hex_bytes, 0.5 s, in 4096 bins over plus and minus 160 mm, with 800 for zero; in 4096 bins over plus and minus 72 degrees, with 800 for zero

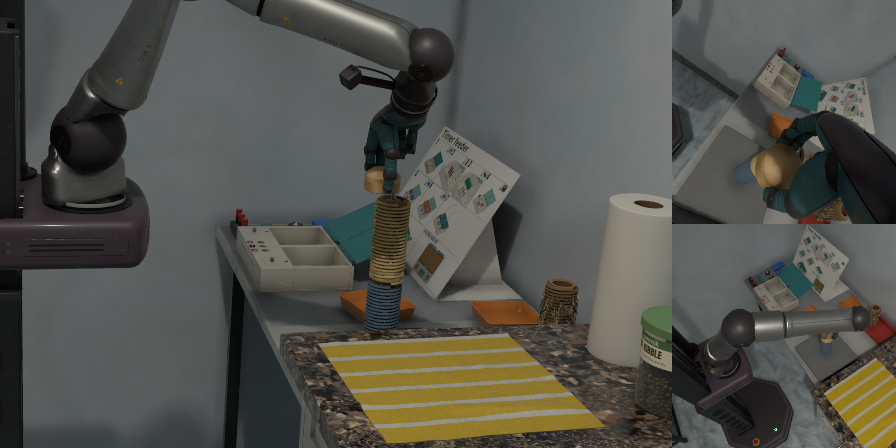R 105 432 1643, 0 100 -1, -23 1 97, 47, tips 15 16 124, 24 78 125, 6 79 125, -10 43 56, -22 42 51. Base. Camera 788, 2 30 95, 100 -8 0

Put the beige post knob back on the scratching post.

5EFA578808007FB2E2A89800800800800800800800800800800800800800800800800800800
